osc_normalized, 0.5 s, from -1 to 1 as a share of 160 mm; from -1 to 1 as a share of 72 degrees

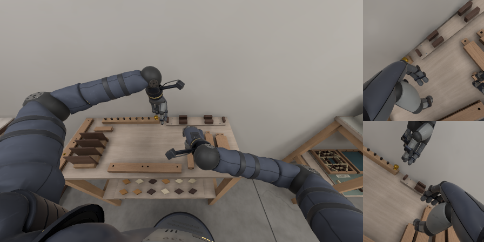R 444 61 136, 25 20 -95, 91 28 30, 46, tips 16 19 124, 21 79 125, 4 83 125, -12 84 122, -27 86 109. L 506 187 188, -45 -10 -89, -87 -18 46, 31, tips 16 -24 124, 24 -70 125, 6 -70 125, -10 -40 66, -21 -39 59. Base. Head 12 47. Camera 129 16 617, 67 14 -73, 21 -98 0

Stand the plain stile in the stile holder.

[-0.445, 0.624, -0.323, -0.009, 0.158, -0.050, -0.19, -0.002, -0.060, 0.005, 0.000, 0.024, 0.002, 0.000, 0.004, 0.002, 0.000, 0.000, 0.000, 0.000, 0.000, 0.000, 0.005, -0.020, -0.025, 0.000, 0.022, 0.009, 0.30, -0.006, 0.015, 0.005, 0.000, -0.011, 0.002, 0.000, -0.010, 0.001, 0.000, 0.000, 0.000, 0.000, 0.000, 0.000, 0.000, 0.000, 0.000, 0.000, 0.000]
